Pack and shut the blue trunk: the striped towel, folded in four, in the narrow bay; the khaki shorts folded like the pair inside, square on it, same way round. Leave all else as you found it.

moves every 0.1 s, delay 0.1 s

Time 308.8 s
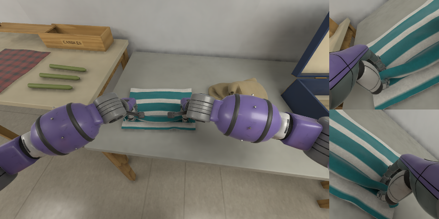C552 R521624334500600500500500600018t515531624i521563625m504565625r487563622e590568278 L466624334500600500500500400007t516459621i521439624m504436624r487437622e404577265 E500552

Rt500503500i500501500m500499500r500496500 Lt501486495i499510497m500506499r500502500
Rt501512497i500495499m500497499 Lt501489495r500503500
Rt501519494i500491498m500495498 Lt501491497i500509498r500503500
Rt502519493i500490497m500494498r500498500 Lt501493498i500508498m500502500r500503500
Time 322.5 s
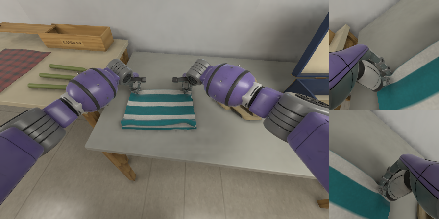C552 R526625375500600500501500600000t516543622i522558625m505556624r487554622e571563291 L464625375500600500500500400000t517457622i526445625m504446623r487449622e426571286 E500552

Rm500493497 Li498521491m501507497
Lt505474487r500501500
hold
Lt504473486m502508497
Li495521491r500501500
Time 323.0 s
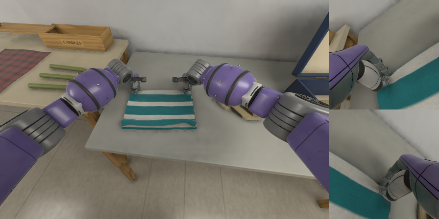C552 R526625375500600500501500600000t515544622i518558625m504556624r487553622e571563291 L464625375500600500500500400000t515457622i524445626m503446624r487450622e426571286 E500552

R501500500 L500501500
R501496499 L500497498
R500491497e506494501 L499492496t504472485i496521490m500508496r500501500
R500488496e508492501 L499488496i496522490
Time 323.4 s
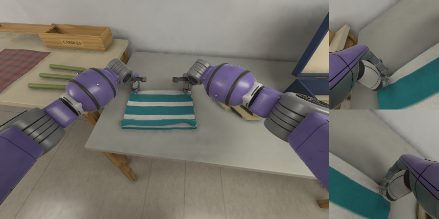C552 R526624374500600500501500600000t515544622i518558625m504556624r487553622e572563290 L464624375500600500500500400000t515457623i523445626m505447624r487451622e425571285 E500552

R500487495 L499487496
R500488495 L500487496
R500487496 L500487495m501508496
R500487496 L500487495
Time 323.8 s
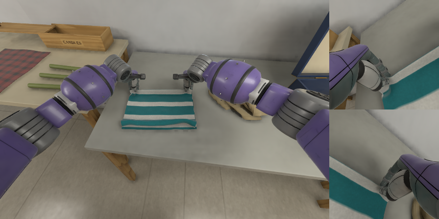C552 R526618372500600500501500600000t515544622i518558625m504556624r487553622e576560290 L464618373500600500500500400000t515457623i522445626m504447624r487452622e422569285 E500552

R500487495 L500487496
R500488495 L500487496
R500488496 L500488496
R500492497 L499492497
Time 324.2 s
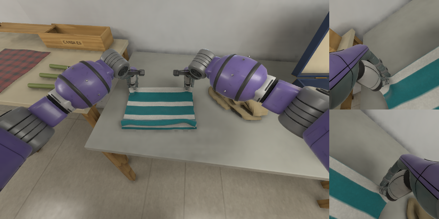C552 R526613370500600500501500600000t515544622i518558625m504556624r487553622e578559290 L464613371500600500500500400000t515457623i522445626m504447624r487452622e420569284 E500552

hold
R500500500
hold
hold
R500491493501500500500 L500491493501500500500
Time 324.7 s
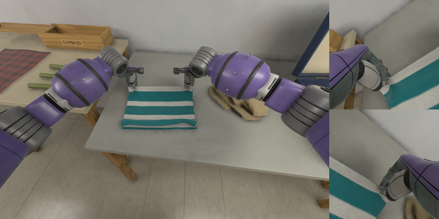C552 R526611369500600500501500600000t515544622i518558625m504556624r487553622e578558290 L464611370500600500500500400000t515457623i522445626m504447624r487452622e419568284 E500552

R500482486502500500500 L500482486502500500500
R500478483502500500500 L500479483502500500500
R500480484502500500500 L500480483502500500500
R500480485502500500500 L499480484502500500500
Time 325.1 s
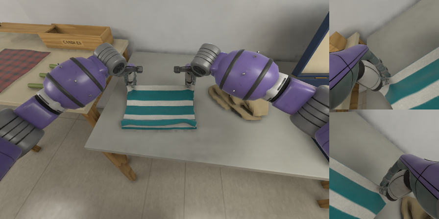C552 R526605365500600503501497600000t515544622i518558625m504556624r487553622e583557288 L464605365500600503500503400000t515457623i522445626m504447624r487452622e415568282 E500552

R500479484502500500500e512490496 L499480484502500500500
R500479484502500500500 L499479483502500500500
R500480484502500500500 L500479483
R500480484 L500480484501500500500e489493497
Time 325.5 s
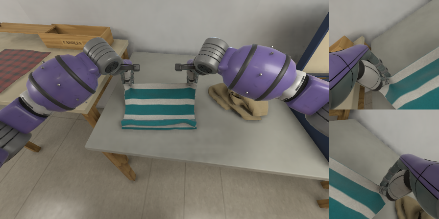C552 R526595357500600507501493600000t515544622i518558625m504556624r487553622e589553286 L463595357500600507500507400000t515457623i522445626m504447624r487452622e409566279 E500552

R501479484501500499500 L499479485502500500500
R500479484502500499500 L500480484502500500500
R500480484502500500500 L500480484502500500500
R501483483501500500500 L500482483
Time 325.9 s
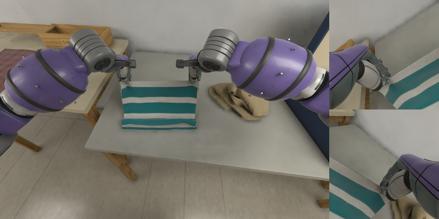C552 R526587351500600510501490600000t515544622i518558625m504556624r487553622e592551285 L463587351500600510500510400000t515457623i522445626m504447624r487452622e406564278 E500552

R500484482501500500500 L499484482501500500500
R500485482501500500500 L499485482501500500500
R500486482501500500500e506492498 L500485482
R500486483501500500500 L500486483501500500500
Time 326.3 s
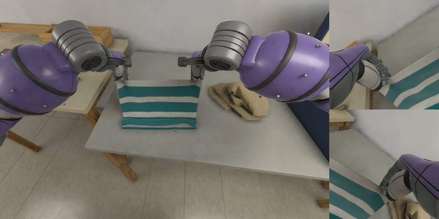C552 R526579342500599512501488599000t515544622i518558625m504556624r487553622e595548283 L463579342500599512500512401000t515457623i522445626m504447624r487452622e402561276 E500552

R501486483 L500486483
R500485482501500500500 L500485482501501500500
R500485481 L500485482501500500500e493492498
R500486482501500499500 L499486482501500501500
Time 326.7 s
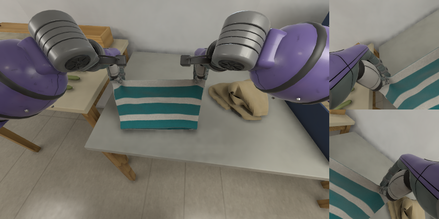C552 R526573335500599514501486599000t515544622i518558625m504556624r487553622e597546282 L463573336500599514499514401000t515457623i522445626m504447624r487452622e400560275 E500552

R500485482 L500485482
R500485482501500500500 L500486482501500500500
R500485482 L500486482
R500486482501500500500 L499485482501500500500
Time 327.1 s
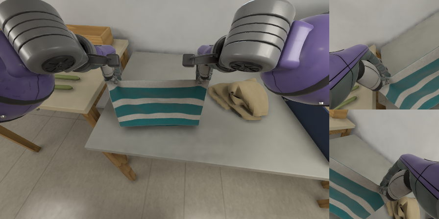C552 R526567327500599516501484599000t515544622i518558625m504556624r487553622e598543282 L463567328500599516500516401000t515457623i522445626m504447624r487452622e399557275 E500552

R500487484 L499486484e496488501
R501492490 L500492490e496489501
L500498497
R500500500 L500500500
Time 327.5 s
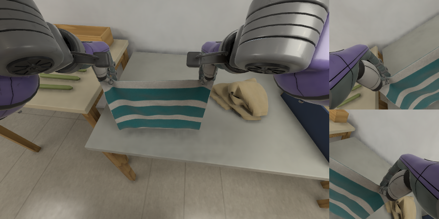C552 R526562321500598517501483598000t515544622i518558625m504556624r487553622e598541283 L463562321500598517500517402000t515457623i522445626m504447624r487452622e397553276 E500552

hold
hold
hold
hold
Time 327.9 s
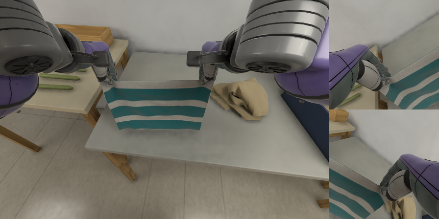C552 R526561321500599517501483599000t515544622i518558625m504556624r487553622e598541283 L463561321500599517500517401000t515457623i522445626m504447624r487452622e397553276 E500552

hold
hold
hold
hold
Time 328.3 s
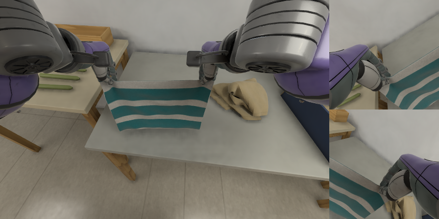C552 R526561321500599517501483599000t515544622i518558625m504556624r487553622e598541283 L463561321500599517500517401000t515457623i522445626m504447624r487452622e397553276 E500552

hold
hold
hold
hold
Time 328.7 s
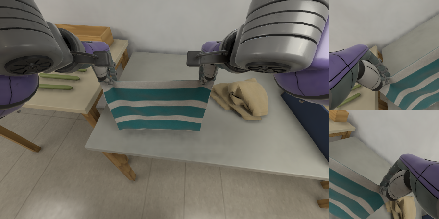C552 R526561321500599517501483599000t515544622i518558625m504556624r487553622e598541283 L463562321500599517500517401000t515457623i522445626m504447624r487452622e397553276 E500552

hold
hold
hold
hold
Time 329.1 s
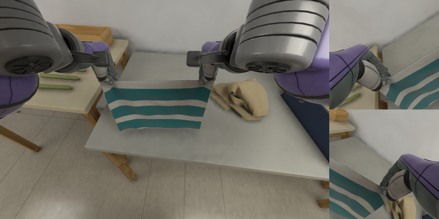C552 R526561321500599517501483599000t515544622i518558625m504556624r487553622e598541283 L463562321500599517500517401000t515457623i522445626m504447624r487452622e397553276 E500552

hold
hold
hold
hold
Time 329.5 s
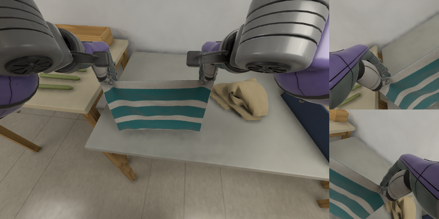C552 R526561321500599517501483599000t515544622i518558625m504556624r487553622e598541283 L463562321500599517500517401000t515457623i522445626m504447624r487452622e397553276 E500552

hold
hold
hold
hold
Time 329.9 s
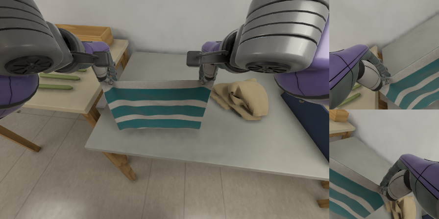C552 R526561321500599517501483599000t515544622i518558625m504556624r487553622e598541283 L463562321500599517500517401000t515457623i522445626m504447624r487452622e397553276 E500552

hold
hold
hold
hold
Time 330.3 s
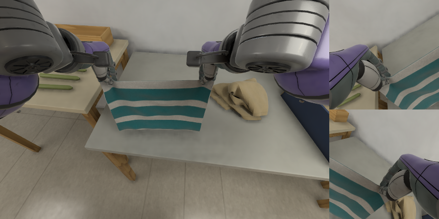C552 R526561321500599517501483599000t515544622i518558625m504556624r487553622e598541283 L463562321500599517500517401000t515457623i522445626m504447624r487452622e397553276 E500552

hold
hold
hold
hold
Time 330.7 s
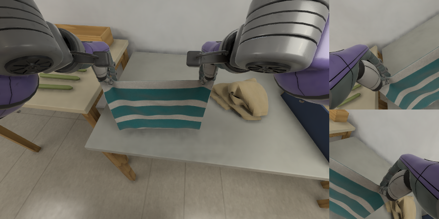C552 R526561321500599517501483599000t515544622i518558625m504556624r487553622e598541283 L463562321500599517500517401000t515457623i522445626m504447624r487452622e397553276 E500552

hold
hold
hold
hold
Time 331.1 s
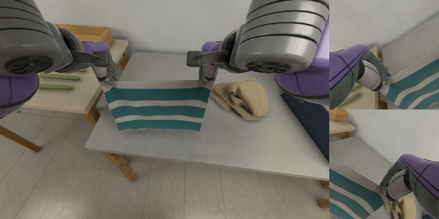C552 R526561321500599517501483599000t515544622i518558625m504556624r487553622e598541283 L463562321500599517500517401000t515457623i522445626m504447624r487452622e397553276 E500552

hold
hold
hold
hold
